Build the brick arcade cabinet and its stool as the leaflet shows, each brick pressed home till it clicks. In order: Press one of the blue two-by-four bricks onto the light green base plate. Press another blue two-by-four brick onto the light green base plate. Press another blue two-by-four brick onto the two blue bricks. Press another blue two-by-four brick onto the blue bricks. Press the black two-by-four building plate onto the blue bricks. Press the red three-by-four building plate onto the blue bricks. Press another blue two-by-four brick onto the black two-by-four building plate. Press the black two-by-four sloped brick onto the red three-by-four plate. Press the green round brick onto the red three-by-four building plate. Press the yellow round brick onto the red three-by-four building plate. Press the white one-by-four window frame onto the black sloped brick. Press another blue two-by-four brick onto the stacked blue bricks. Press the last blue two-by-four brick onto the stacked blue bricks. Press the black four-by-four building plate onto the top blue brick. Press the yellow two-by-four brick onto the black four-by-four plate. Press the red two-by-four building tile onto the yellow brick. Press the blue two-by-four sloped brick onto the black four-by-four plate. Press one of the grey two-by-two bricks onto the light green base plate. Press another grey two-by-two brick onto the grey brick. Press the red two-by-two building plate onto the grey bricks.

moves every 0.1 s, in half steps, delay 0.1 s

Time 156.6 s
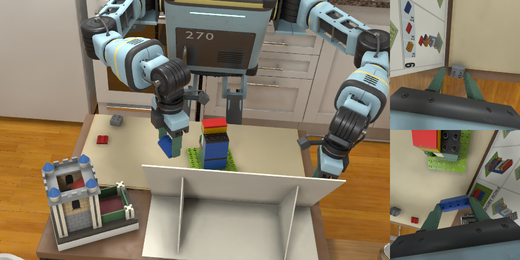C540 R501704474500600500565501424062e451659533 L593727462483598495519508598044e635663534

R554470498500436500500e555480494
R556474502500434500500
R558472508498434498500
R559480520500436500500
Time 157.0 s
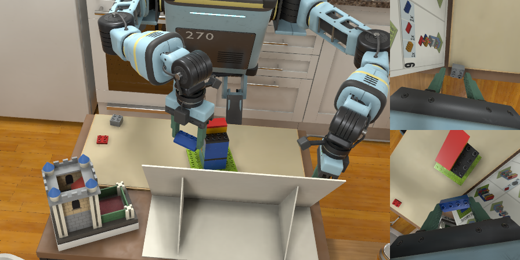C540 R512698474500600500591501459062e462655531 L593727462483598495519508598044e635663534

R558488532500436500500
R557498542500440500500
R547512541500448498500e506504498
R536522534502458498500
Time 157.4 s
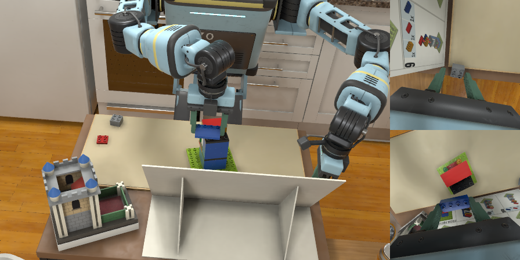C540 R524696481499600500600501504062e467655531 L593727462483598495519508598044e635663534

R519526517502476500500
R508524507500492500500
R502514500500498500500
hold
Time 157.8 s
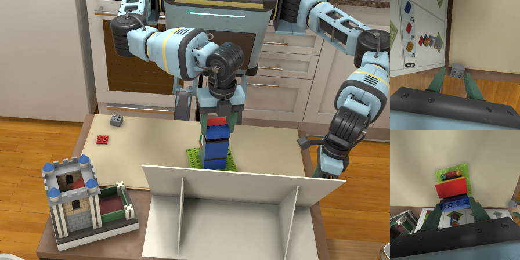C540 R528702485500600501598500519062e467657531 L593727462483598495519508598044e635663534

R500500500
hold
hold
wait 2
R500506504498498496500
